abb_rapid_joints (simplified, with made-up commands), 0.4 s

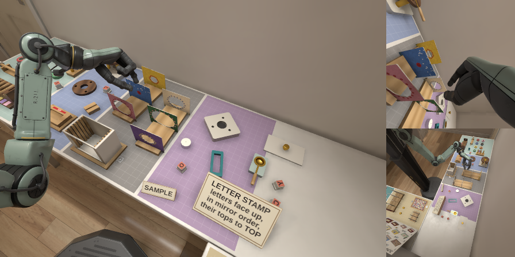R joints -8 20 110 -50 -88 -6, 648 -107 177, -3 -68 -73, 95 -25 19, 6, tips 19 38 149, 21 74 150, 8 52 90, -13 48 80. Torso joints 601. Base. Camera 154 -410 619, 61 9 -78, 20 -98 5
MoveAbsJ [-8.3,19.6,110.5,-49.9,-88.3,-6.2], v10, fine, tool0;
g_MoveTo 6.0;
Set_thumb [19.4,38.0,148.6];
Set_index [21.2,73.8,149.7];
Set_middle [8.0,52.3,89.7];
Set_ring [-13.4,48.3,79.7];
Set_torso [600.6];
Set_base [0.0,0.0,0.0];

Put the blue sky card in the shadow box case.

MoveAbsJ [-11.5,29.3,87.4,-58.7,-84.6,5.9], v300, fine, tool0;
g_MoveTo 6.2;
Set_thumb [19.4,37.8,148.6];
Set_index [21.1,74.2,149.8];
Set_middle [8.0,52.7,90.2];
Set_ring [-13.2,48.2,80.3];
Set_base [0.1,0.0,0.0];
